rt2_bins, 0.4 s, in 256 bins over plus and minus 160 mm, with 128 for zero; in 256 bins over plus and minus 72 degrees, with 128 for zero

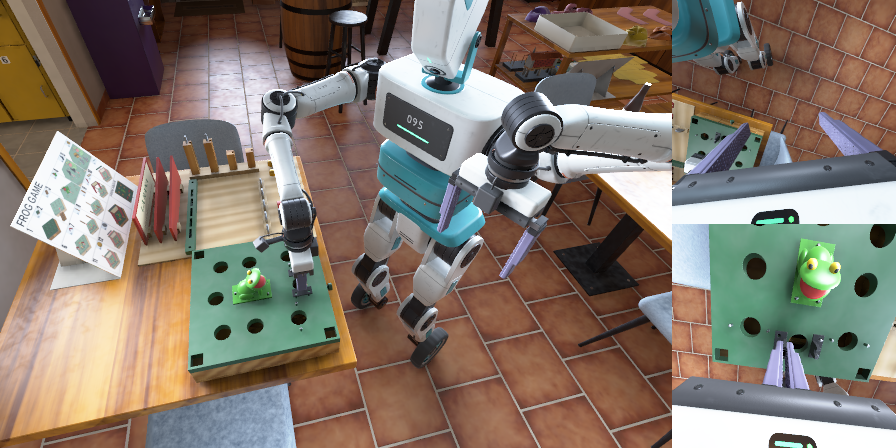R 501 -3 121, 0 0 -100, -46 -89 0, 5. L 319 304 418, 0 0 -100, 0 100 0, 128. Base. Camera 807 465 939, -46 -51 -73, -76 65 2

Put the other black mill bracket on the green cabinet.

0 128 128 121 128 128 128 254 128 128 128 128 128 128 0 128 128 128
